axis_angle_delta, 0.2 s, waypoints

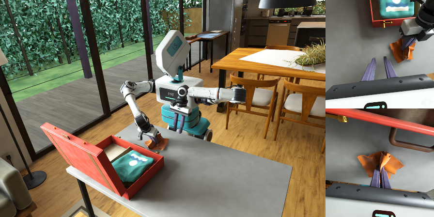R 379 14 807, -47 -2 -88, 3 -100 0, 4. L 345 174 931, 18 -8 -98, 2 -100 9, 30. Base. Camera 1317 820 1672, -71 -55 -45, -58 81 -7

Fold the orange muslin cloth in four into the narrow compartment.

right position: 0.0 0.0 0.5; rotation: 0.07 -1.00 0.00 1.0; gripper: 0.4
left position: 0.2 0.4 0.1; gripper: 2.4
base: 0.0 0.0 0.0
